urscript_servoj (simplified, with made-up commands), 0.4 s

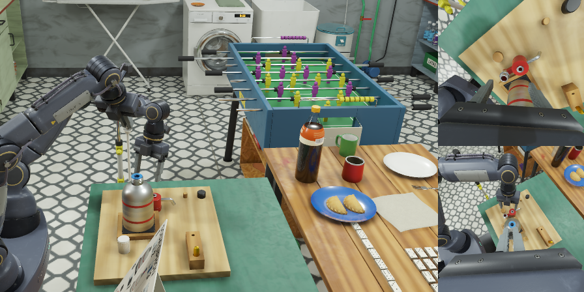R joints -33 20 3 53 0 91 147, 455 -13 427, 22 49 -85, 91 -41 0, 8. L joints 11 40 41 69 -31 93 -98, 510 149 161, -16 -14 -98, 79 -61 -4, 76. Torso joints 404. Base. Camera 499 -1351 1041, 15 88 -46, 99 -14 5
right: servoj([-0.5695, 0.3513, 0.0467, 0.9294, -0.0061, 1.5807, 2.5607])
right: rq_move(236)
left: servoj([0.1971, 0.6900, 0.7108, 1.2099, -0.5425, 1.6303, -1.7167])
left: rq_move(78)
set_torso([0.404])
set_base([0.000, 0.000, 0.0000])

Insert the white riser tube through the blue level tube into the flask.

right: rq_move(243)
left: servoj([0.1585, 0.7090, 0.7156, 1.2859, -0.6997, 1.5257, -1.8914])
set_base([0.000, 0.000, 0.0001])
